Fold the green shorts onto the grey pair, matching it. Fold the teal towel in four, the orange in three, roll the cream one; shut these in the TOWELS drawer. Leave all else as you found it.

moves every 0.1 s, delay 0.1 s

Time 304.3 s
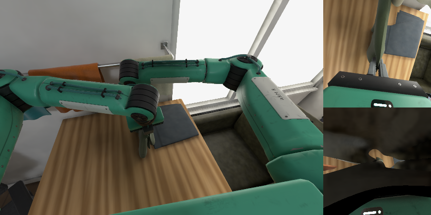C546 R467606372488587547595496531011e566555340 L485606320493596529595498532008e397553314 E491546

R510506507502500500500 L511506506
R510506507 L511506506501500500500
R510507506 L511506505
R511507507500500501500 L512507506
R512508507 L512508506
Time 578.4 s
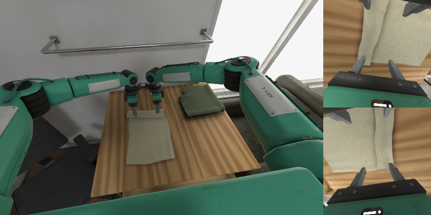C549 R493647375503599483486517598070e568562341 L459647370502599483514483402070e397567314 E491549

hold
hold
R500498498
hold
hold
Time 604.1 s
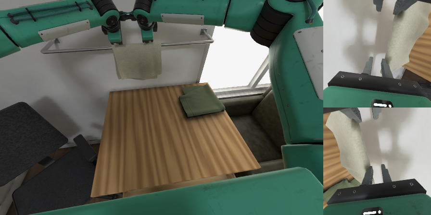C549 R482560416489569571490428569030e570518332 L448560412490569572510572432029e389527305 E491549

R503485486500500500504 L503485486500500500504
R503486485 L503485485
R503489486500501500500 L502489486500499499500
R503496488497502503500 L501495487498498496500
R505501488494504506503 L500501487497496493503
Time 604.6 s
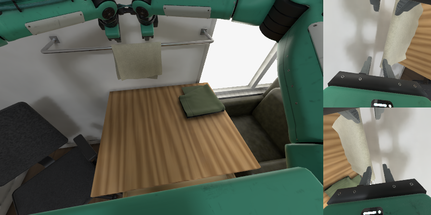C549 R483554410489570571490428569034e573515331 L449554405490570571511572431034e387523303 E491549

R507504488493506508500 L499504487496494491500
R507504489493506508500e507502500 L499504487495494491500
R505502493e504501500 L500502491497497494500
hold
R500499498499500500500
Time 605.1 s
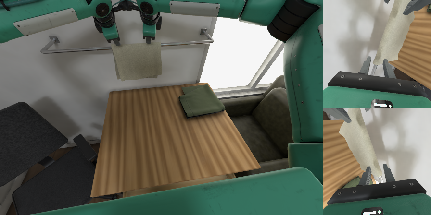C549 R486556405487575565504435576037e577515330 L448556400494575566526565428037e383525301 E491549

hold
hold
hold
hold
R504502494497503504500 L499501493498497495500
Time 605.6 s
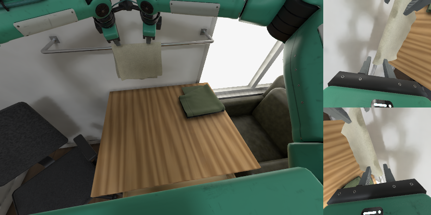C549 R486556405487576564504436577037e577515330 L448556400494575566526565428037e384525301 E491549

R507505489493506508503 L498504488495494490503
R510506488491507510500 L498506486494492488500
R510506488491507511500 L498507486494492487500
R510507488490507511500 L498507486495493487500
R510507489490508511500 L497507487495493487503e490508495
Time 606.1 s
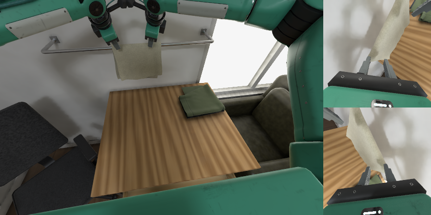C549 R489559400481581555522449583040e585520330 L447559394502581559545552427040e378529299 E491549

R510508489490508510500 L497507487494492487500
R509507489490507510504 L497507487494492487500
R509507490491507511500e515509499 L497507487494493487500
R509508489491508511500 L498508487494493487500
R509509489490508509500 L498509488493492488500
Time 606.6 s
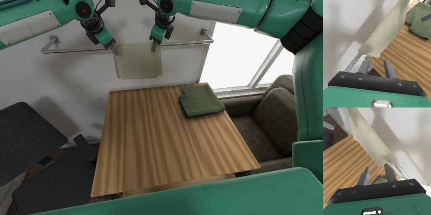C549 R494564395471585544542470586044e594525329 L445564388514585551565531431043e372533295 E491549

R510511490488508509500 L497510488492491488500
R509512490488509509500 L497512488491491488500
R510514490488509509500 L497514488491491488500
R509513490488509508500 L497513489491491488500
R510514490487509509500 L497514489491491488500
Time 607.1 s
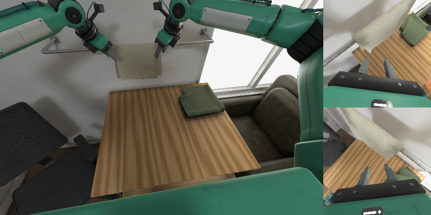C549 R499571390462587531559497581044e601532328 L444570382526587541580505440043e367540292 E491549

R509514491487509509500 L497514489491491488500
R509515491488509509500 L497515489491491488500
R508514492488509509500 L497514490492491488500
R508515492488509509500e511514497 L497514490492491488500e492512493
R508514493488509509500 L497514491491491488500e492511492
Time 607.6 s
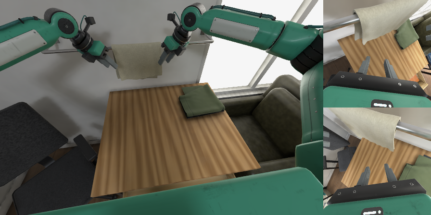C549 R504579386452586518570525567044e609540326 L442578377539586533587477456043e362547288 E491549

R508513494488509508500 L497514493491491488500
R507513496487509508500 L497514494490491488500
R505514497486508507500 L497513496490491489500
R505514498486508507500 L497513496489492490500
R506513497486509507500 L497513496489492489500
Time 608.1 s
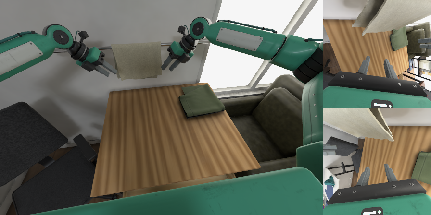C549 R507586384442581507574549546044e613547325 L440586375552581526585453478043e358553285 E491549

R506513497486509506500 L497513496489491489500
R505513497486508506500e503513499 L497513496489491489500
R505513498486508507500e504512498 L497513497489491490500
R504513498486509507500 L497513497489491490500
R504513498486509506500 L498513497489492489500
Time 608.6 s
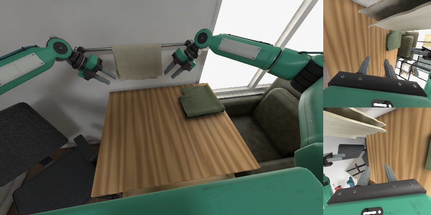C549 R510595384432573496572567519044e617556323 L439595373564575519576435503043e357561283 E491549

R503512498486509506500 L498512497489492489500
R502511498487509507500 L498511498489491490500
R502510498487508507500 L499511498489491490500
R501510499486508506500 L500510499489492489500
R499510501485507505500 L501510501488492490500
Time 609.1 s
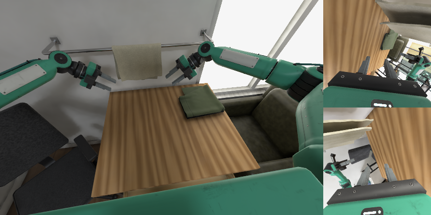C549 R511602384423563491563577489044e618563322 L438602373575564515559424529043e356568281 E491549

R498510502485507506500 L501510503488493490500
R498509503485507506500 L501509504487493490500
R498509504485507505500 L501509504487493490500
R498508504485507505500 L501508505488493490500
R497508505485508506500 L500509506488492490500
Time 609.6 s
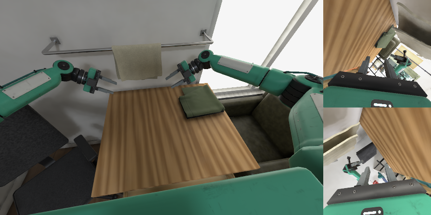C549 R510607385416552486554576463044e616569322 L438607375583554512541425551043e357573281 E491549

R497508506485508506500e492521502 L500508506488492490500e506512507
R498508507485507506500e491525501 L500507506488493490500e506511506
R498506507485507505500e490526500 L500507507487493490500e508516506
R498505506485507505500e490524499 L500506507488493490500e510522505
R498505506486507505500e490524499 L501506507488493490500e511524503
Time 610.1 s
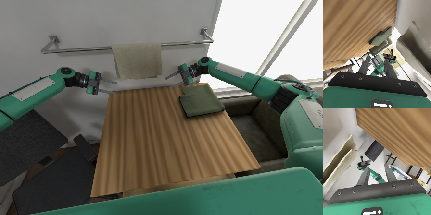C549 R509610390409537485537564433044e612581322 L438610379591539513517435574043e361581283 E491549

R498503507486506506500e488523499 L500503507488494490500e512522504
R498502508486506506500e486522500 L500502508488495490500e513521506
R498502510486505505500e485521501 L499502510488495491500e515521506
R498501511486505505500e483520501 L499502511488495491500e516520507
R498500510486505506500e483519501 L499501511488495490500e516519507
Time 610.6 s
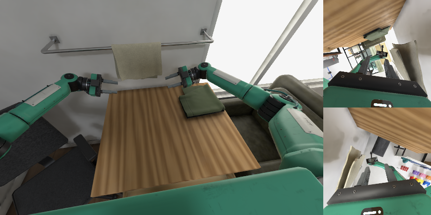C549 R508612395404524487524547415044e606592322 L437612384595526516498452588043e367592285 E491549

R498500510486505506500e483518501 L500500511488495490500e518518507
R498500511486505505500e482517501 L499500511488495490500e518517507
R497500511486505505500e481517501 L499500511489495490500e518517507
R498501511486505505500e481517500 L499501511489495491500e518516506
R498500511487505505500e482515500 L499501510489495491500e518515506
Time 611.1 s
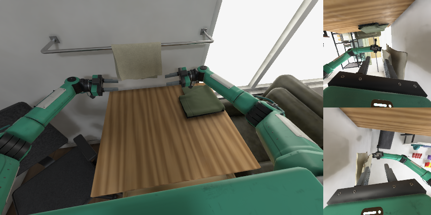C549 R507613401401512491512527405044e600599321 L437613390597513520484472595043e373599287 E491549

R498499509488505505500e483513500 L499500509489495491500e517513506
R499499508488505505500e484512499 L499500508490496492500e514510505
R499499507489504504500e487510500 L500499507491496493500e513509505
R499499505491503503500e489508500 L500499505492496493500e512510503
R499499502494502502500 L500499502e509506503
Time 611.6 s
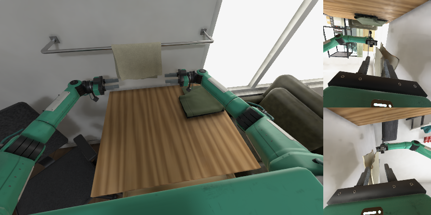C549 R506613406400501498502503400044e593607320 L436614396596502527473496596043e381607288 E491549

R500499500498501501500 L500499500499499499500e505501503
Le504500504
hold
hold
R499496500500499500496 L501497500500500500497
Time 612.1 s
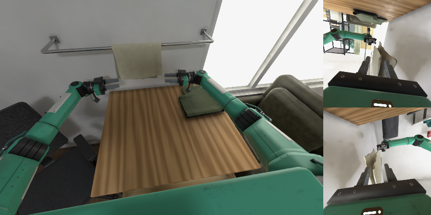C549 R506614407400500499501500400044e592608320 L436614397596500528472499596043e381608288 E491549

R497493502500498500492 L503495501500499500495
R495491503500497500500 L504493503
R494490503500497500496 L504493504500498500496
R493490503501497499500 L505494504
R494492502 L506495503500499500500
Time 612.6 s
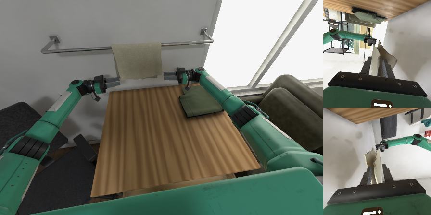C549 R504610409400499495505500400032e588604324 L438612399595500530470500595034e382607289 E491549

R493495500500499500500 L507496503
R492498499500499500497 L508498502500499500497
R491499498 L509499502
R491499498500500500500 L509499502
R491499497 L509498501
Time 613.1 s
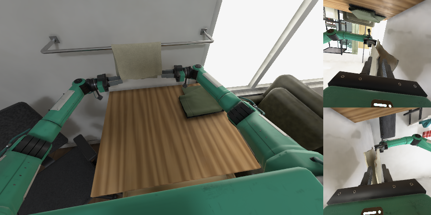C549 R500609410400500493507501400029e585603325 L441611400595500531469500595031e384608290 E491549

R492499498500500500497 L509499501500500500497
R493499498 L507499501
R494499498 L506499500
R497499498
hold
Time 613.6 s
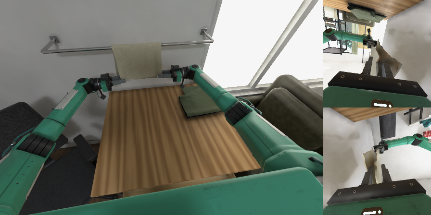C549 R495609409400500493507500400026e582603326 L445611402595500531469500595028e386608291 E491549

L500498499
hold
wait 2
R500498499500500500493 L501498499500500500492
R500497499500500500486 L501498499500500500484
R499497499 L501497499
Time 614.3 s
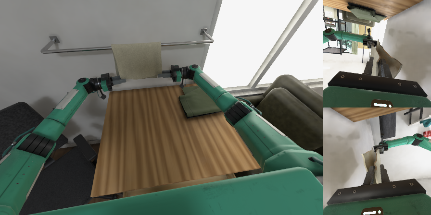C549 R495608410400500493507500400012e582603326 L445611402595500531469500595012e386608292 E491549

R500497499
hold
R500498498500500500496 L500498499500500500496
hold
hold
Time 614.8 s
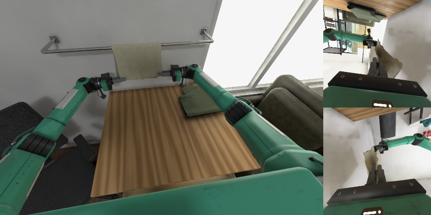C549 R495608410400500493507500400006e582603326 L445610402595500531469500595006e386608292 E491549

hold
R501499499500500500495 L501499499500500500495
hold
hold
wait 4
R501496492 L501496493500501500500
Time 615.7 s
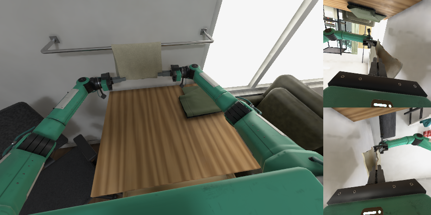C549 R495608410400500493507500400003e582603326 L446610402595500531469500595003e386608292 E491549

R502493486 L502493486500503500500
R503491481500499500500 L502489481500503500500
R503489477500498501500 L503487478501504500500
R504488475e519503492 L503486475501504500500e487499490
R504487474500498500500 L503485474500504499500e486498489
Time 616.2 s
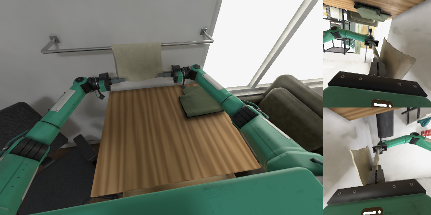C549 R496604400400500491509500400003e592606321 L447605393597500526474500597003e380608286 E491549

R504486474501498500500 L503483475500504499500
R504484475 L503482476500504500500
R504479477500498500500 L502478477500504500500
R503474478 L502473477500504500500
R503470478 L503469478
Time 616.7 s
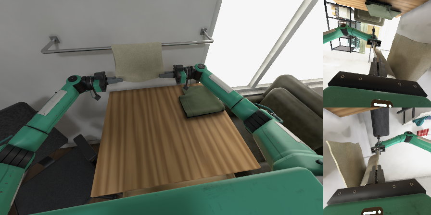C549 R498594388401500488512500401003e603605317 L448595381598500519481500598003e372606280 E491549

R503468479500499501500 L502466479500503500500
R503465479 L502463478500503500500
R503464479500498500500 L503462478500503499500e488485497
R503463479 L502462479
R503462480e512483502 L502462480501502500500
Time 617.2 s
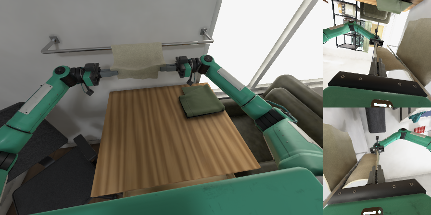C549 R499578378401500487513500401003e609601315 L449578371599500516484500599003e366601277 E491549

R503462482e510483503 L502462481
R503461483e508483504 L502460483500501500500
R502460483e506483504 L501459484
R502459484e505481505 L501458484
R502459484 L501458483
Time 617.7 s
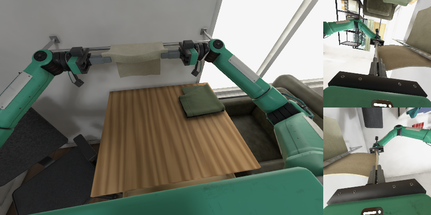C549 R500555368401500486514500401003e617590316 L450555361599500515485500599003e359590276 E491549

R502460483 L502461483
R503463483 L502463483
R503467482 L502467483
R503472480 L502472480
R503477478 L502477478
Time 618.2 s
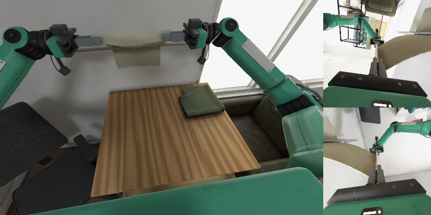C549 R501537360401500486514500401003e620581317 L451537353599500515485500599003e355582275 E491549

R503480476 L502480476
R503481475 L502482475
R504483474 L503483474
R504485475 L503484474e492491490
R504487475 L503486475e493490491
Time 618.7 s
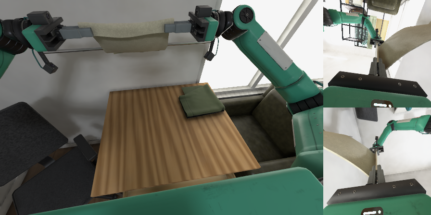C549 R502528347401500486514500401003e625576314 L453527340599500515485500599003e351577270 E491549

R503491476 L503491476
R503497478e510495492 L503497478
R504503480 L502503480
R504507480 L503507480
R504510480 L503509480
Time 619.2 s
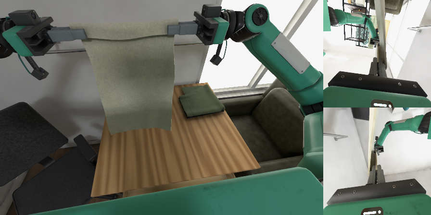C549 R504527336401500486514500401003e631574310 L454527329599500515485500599003e347576262 E491549

R504511480 L503511480500501500500
R503512480 L502512480
R503512482 L502512481
R503512483 L502512482
R503511484 L502511484
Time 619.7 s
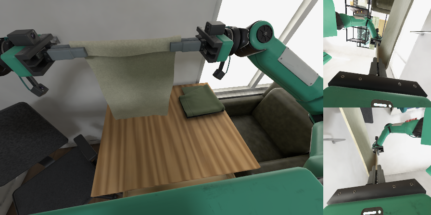C549 R505534327401500486514500401003e636576303 L455534320599500514486500599003e344578254 E491549

R503511485 L502510485e498507489
R503508487 L502508487e500510493
R502506491 L501506490e500509494
R501503494 L500503494e501506498
Le501503500
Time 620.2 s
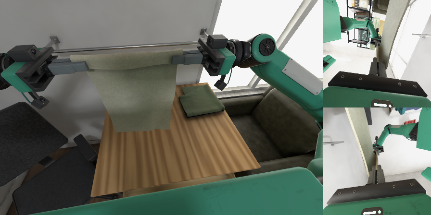C549 R506538322401500486514500401003e638577300 L456538314599500514486500599003e343581249 E491549

L500500499
hold
hold
hold
hold
